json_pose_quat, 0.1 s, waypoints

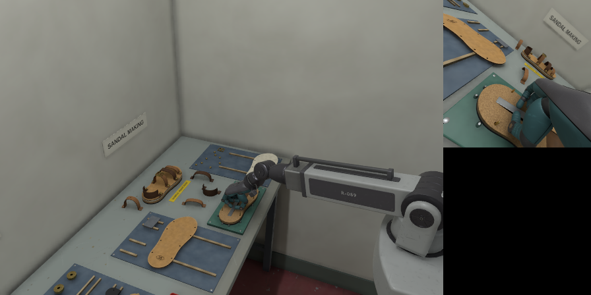R 654 -110 827, 0 5 -100, 100 -1 0, 0, tips 18 36 104, 19 59 104, 7 34 77, -8 29 69, -18 31 62. Base. Camera 262 911 1758, 34 -79 -51, -92 -40 0
{"arm": {"position": [0.654, -0.110, 0.827], "rotation": [0.018, -0.709, -0.704, -0.018], "gripper": 0.000, "thumb": [0.018, 0.036, 0.104], "index": [0.019, 0.059, 0.104], "middle": [0.007, 0.034, 0.077], "ring": [-0.008, 0.029, 0.069], "little": [-0.018, 0.031, 0.062]}, "base": [0.000, 0.000, 0.000]}

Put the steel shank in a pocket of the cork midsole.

{"arm": {"thumb": [0.017, 0.037, 0.103], "index": [0.019, 0.055, 0.102], "middle": [0.007, 0.034, 0.078], "ring": [-0.009, 0.029, 0.068], "little": [-0.017, 0.031, 0.063]}, "base": [0.001, 0.000, 0.001]}
